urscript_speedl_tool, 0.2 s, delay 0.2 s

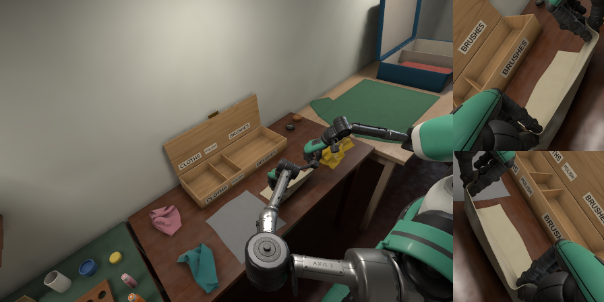R 271 768 736, 9 100 -3, -92 9 37, 0, tips 15 41 125, 23 51 126, 5 50 127, -12 47 122, -27 49 109. L 119 771 617, 2 99 -11, 17 -11 -98, 0, tips 16 -44 124, 27 -51 126, 2 -49 126, -13 -47 122, -28 -49 109. Base. Camera 1692, -10 65 75, 99 15 0

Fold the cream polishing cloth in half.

speedl(in_tool([0.004, -0.007, 0.007, -0.02, -0.02, 0.03]), a=5) # right
rq_move(255) # right
set_thumb([0.000, 0.000, 0.000]) # right
set_index([0.000, 0.000, 0.000]) # right
set_middle([0.000, 0.000, 0.000]) # right
set_ring([0.000, 0.000, 0.000]) # right
set_little([0.000, 0.000, 0.000]) # right
speedl(in_tool([0.002, 0.004, 0.007, 0.03, 0.00, 0.01]), a=5) # left
rq_move(255) # left
set_thumb([0.000, 0.000, 0.000]) # left
set_index([0.000, 0.000, 0.000]) # left
set_middle([0.000, 0.000, 0.000]) # left
set_ring([0.000, 0.000, 0.000]) # left
set_little([0.000, 0.000, 0.000]) # left
set_base([0.000, 0.000, 0.00])
